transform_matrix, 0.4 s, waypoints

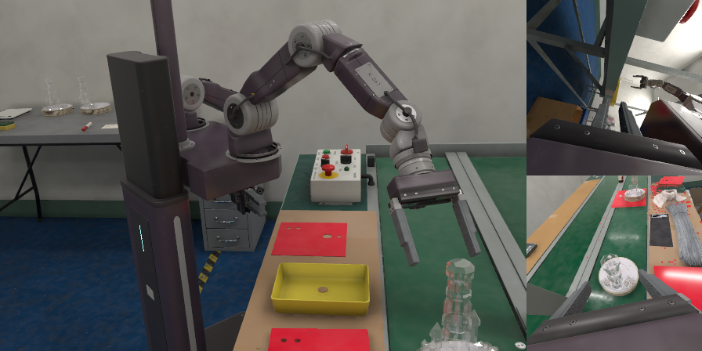R 35 -792 195, -29 -64 -71, -91 41 1, 101. L 163 -50 1, -17 -99 -1, 1 -1 100, 22. Camera -670 -1304 661, 53 78 -35, 81 -58 -6
right matrix: -0.283 -0.913 -0.294 0.035 -0.649 0.408 -0.642 -0.792 0.706 0.009 -0.708 0.195; gripper: 0.101
left matrix: 0.985 0.008 -0.170 0.163 -0.170 -0.013 -0.985 -0.050 -0.010 1.000 -0.012 0.001; gripper: 0.022

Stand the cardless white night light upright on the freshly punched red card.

right matrix: -0.291 -0.913 -0.286 0.009 -0.644 0.408 -0.647 -0.851 0.707 -0.004 -0.707 0.131
